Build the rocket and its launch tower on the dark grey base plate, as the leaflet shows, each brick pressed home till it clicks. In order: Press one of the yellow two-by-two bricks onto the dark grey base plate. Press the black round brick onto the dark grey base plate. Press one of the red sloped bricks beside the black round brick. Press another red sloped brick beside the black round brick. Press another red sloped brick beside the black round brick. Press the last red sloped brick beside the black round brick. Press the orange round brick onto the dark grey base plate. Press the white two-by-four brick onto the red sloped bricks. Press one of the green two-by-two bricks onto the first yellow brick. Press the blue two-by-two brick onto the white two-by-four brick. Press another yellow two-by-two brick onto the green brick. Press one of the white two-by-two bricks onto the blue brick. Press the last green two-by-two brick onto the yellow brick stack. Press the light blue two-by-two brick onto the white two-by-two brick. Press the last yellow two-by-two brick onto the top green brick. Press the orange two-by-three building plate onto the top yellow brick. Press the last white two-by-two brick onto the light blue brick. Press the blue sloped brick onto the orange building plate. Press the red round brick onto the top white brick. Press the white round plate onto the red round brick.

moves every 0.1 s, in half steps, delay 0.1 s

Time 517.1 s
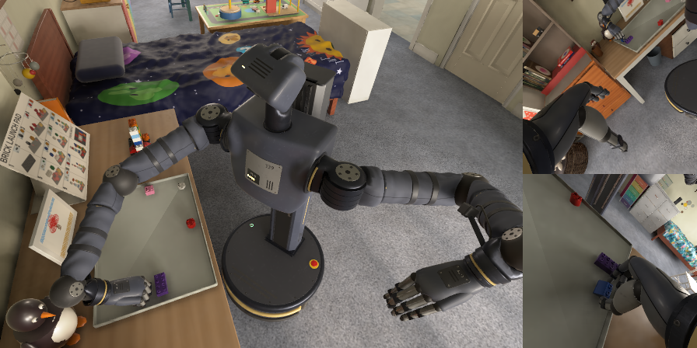C548 R414716325500600500592500539019t515522624i515568625m507543574r490540566l479539559e400657388 L586652304500600500599500517096t515512623i521394624m504394625r487393622l472396602e640641366

R500502500t500504500i500499500
Rt501511498i502488497m500500499r500500499l500500499
Rt502525493i504475491m500500497r500500497l500500497
Rt503535487i506465484l501500497
Rm500500497r500500497
R500496500t503535486i506465484m500500497r500500497l501501497
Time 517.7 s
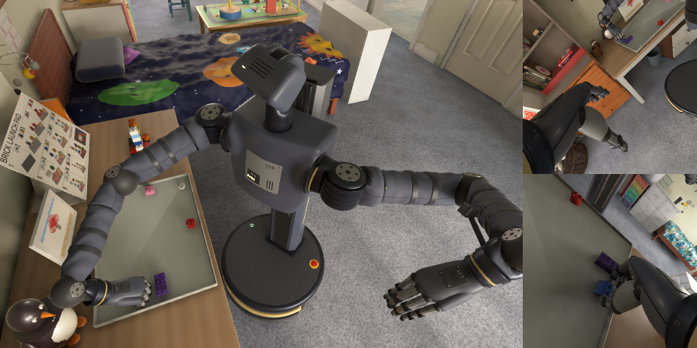C548 R414716325500600500592500539014t516525624i516565625m507543572r490540564l479539557e400658388 L586652304500600500599500517096t515512623i521394624m504394625r487393622l472396602e640641366

R500480500m500500497
R500456500m500500497r500500497
R499432502m500500497r500500497l500500498e489466507
R499416502e489456507
